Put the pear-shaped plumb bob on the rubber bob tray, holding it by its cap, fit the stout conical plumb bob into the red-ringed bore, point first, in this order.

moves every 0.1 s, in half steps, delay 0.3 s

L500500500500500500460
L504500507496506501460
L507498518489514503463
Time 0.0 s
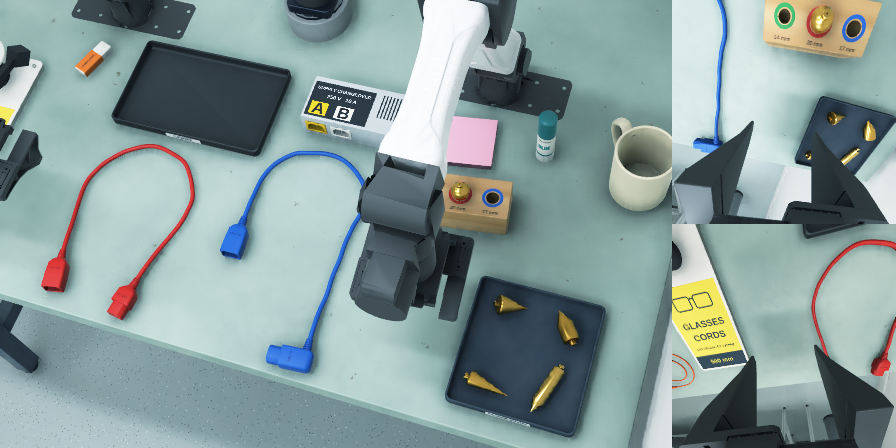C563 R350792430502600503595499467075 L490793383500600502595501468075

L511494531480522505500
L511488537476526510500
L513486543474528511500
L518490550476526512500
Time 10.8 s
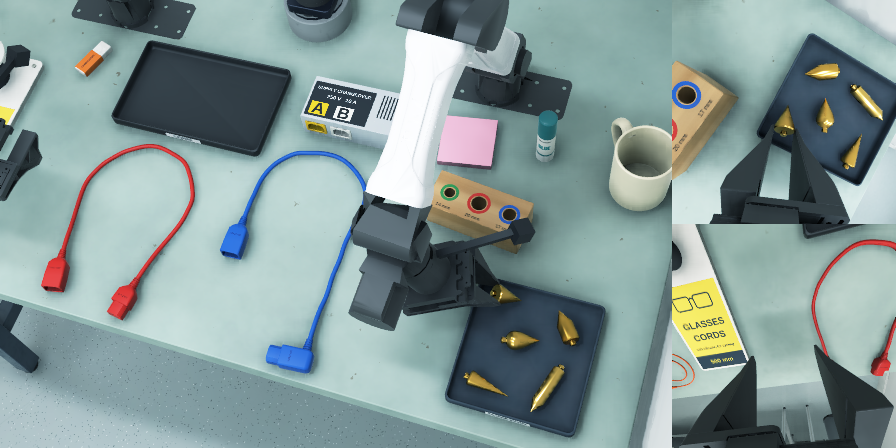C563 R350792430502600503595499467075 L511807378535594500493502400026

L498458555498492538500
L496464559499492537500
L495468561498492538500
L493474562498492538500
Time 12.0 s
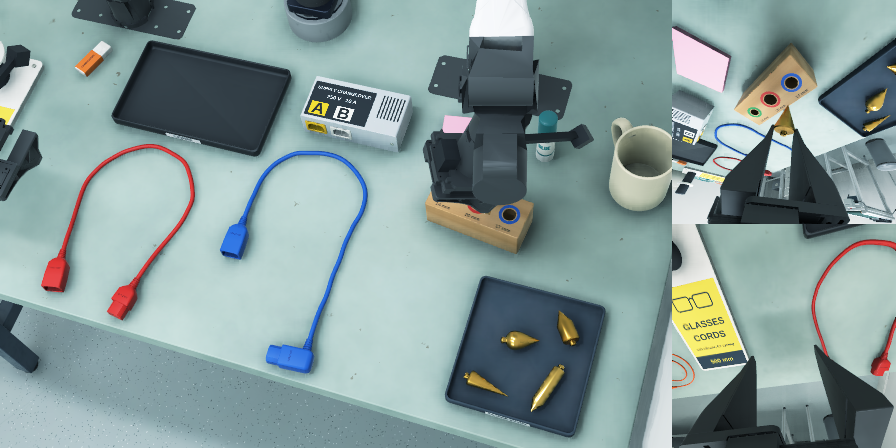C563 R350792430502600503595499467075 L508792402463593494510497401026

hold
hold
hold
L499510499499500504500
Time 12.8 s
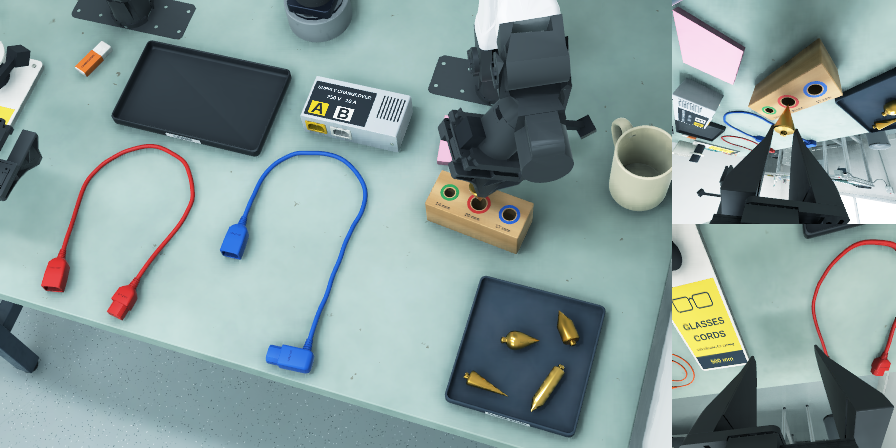C563 R350792430502600503595499467075 L508794408446584490515497401026

L497530500
L497522500
L497516500
hold
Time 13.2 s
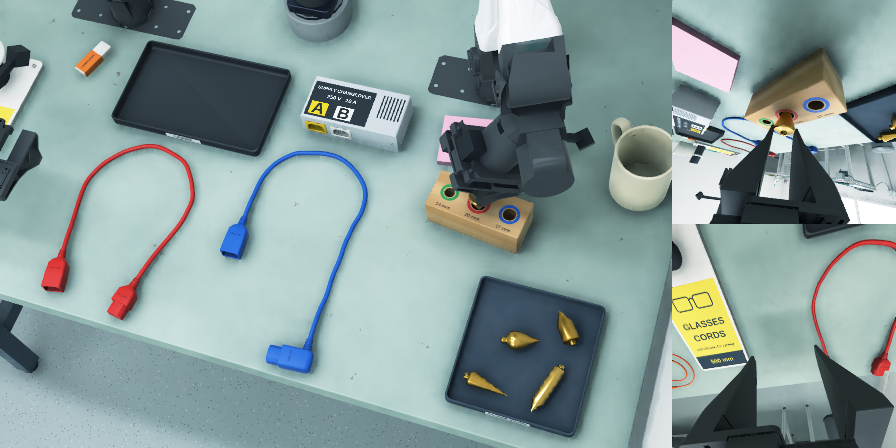C563 R350792430502600503595499467075 L508801408445583492514499401026

L499508499
hold
hold
L497508500500500503515
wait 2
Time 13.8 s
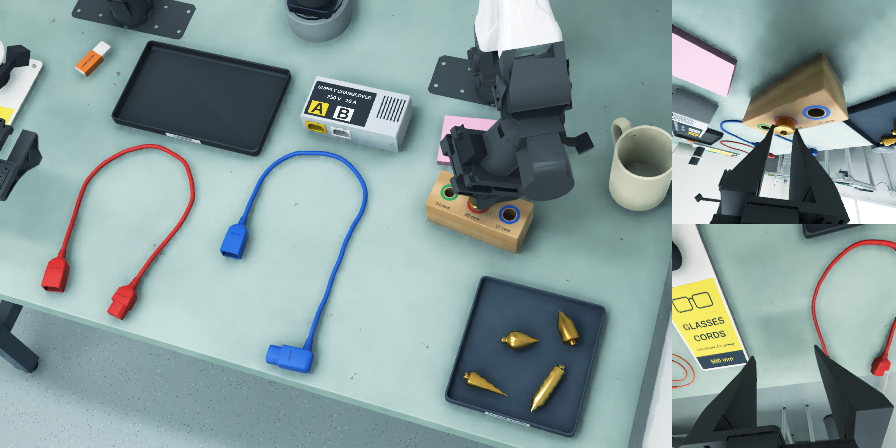C563 R350792430502600503595499467075 L508802408445583491514499401026

hold
L501490499500500497500
L507466499502500487500
L514438497502500479500
L516418496500502475500
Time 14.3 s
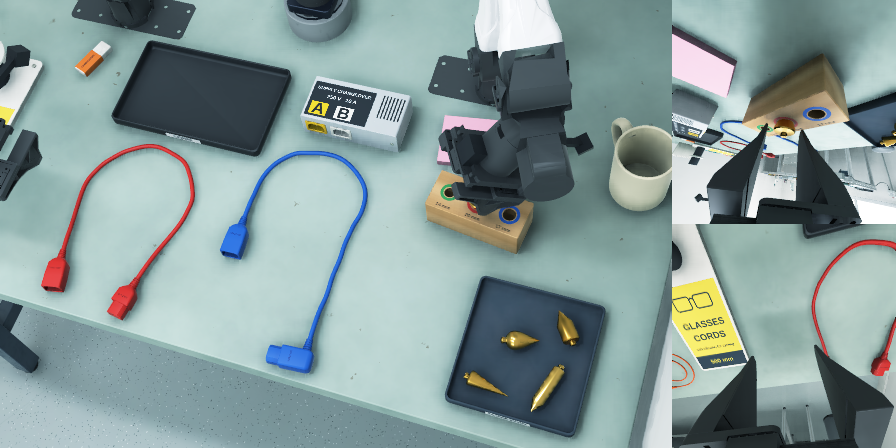C563 R350792430502600503595499467075 L507803408445583491514499401041

L514418497500500477500
L513430502502500479500
L508450503503500483500
L504472501
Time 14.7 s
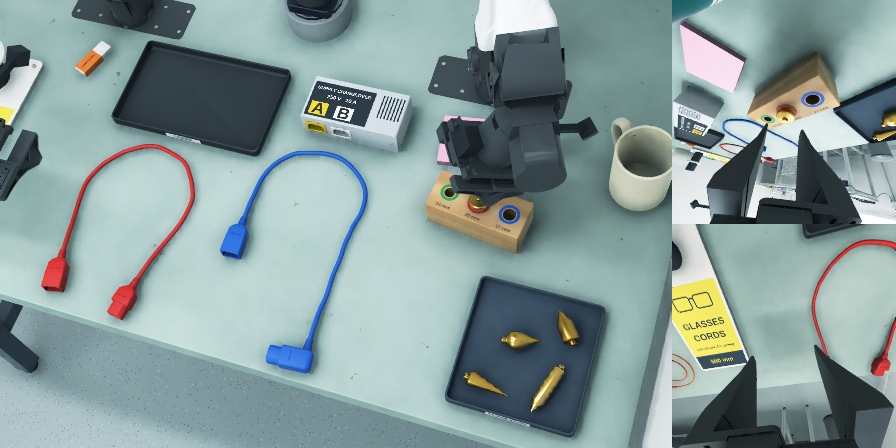C563 R350792430502600503595499467075 L509795408454589494514501401041

hold
hold
hold
hold
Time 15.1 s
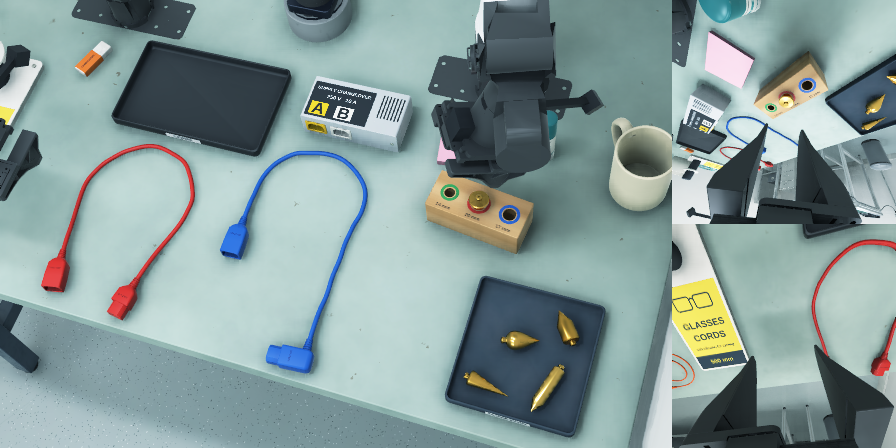C563 R350792430502600503595499467075 L511785408463593495514501401041

hold
hold
hold
hold
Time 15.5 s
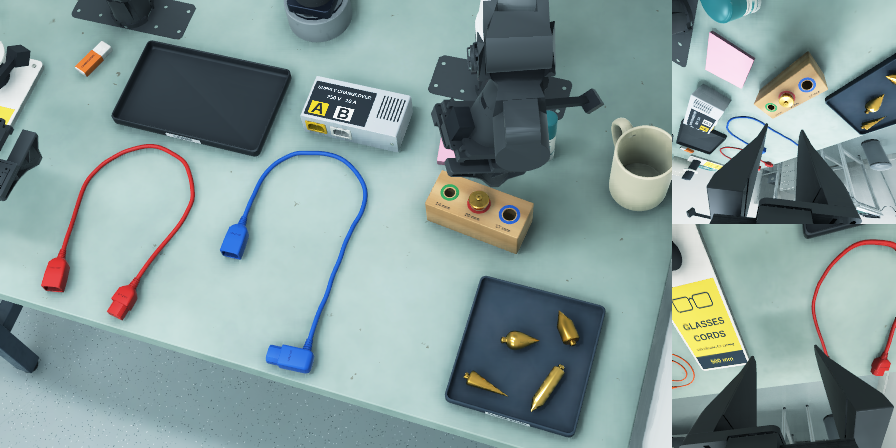C563 R350792430502600503595499467075 L511785408463593495514500401041

hold
hold
hold
hold
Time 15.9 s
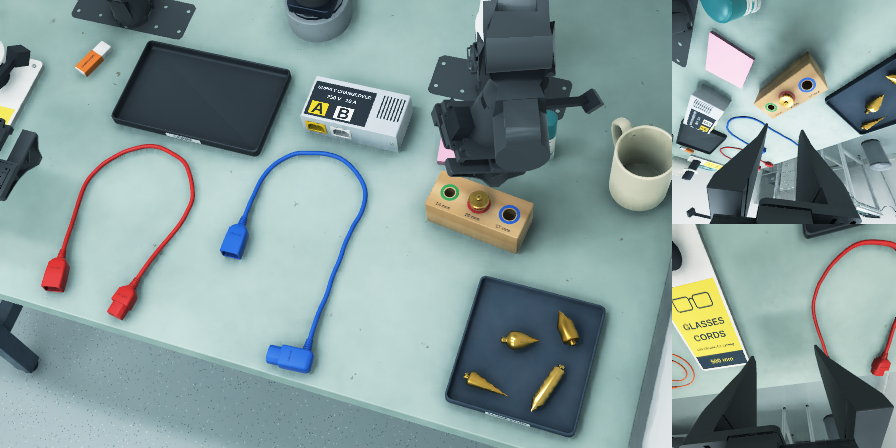C563 R350792430502600503595499467075 L511785408463593495514500401041

done
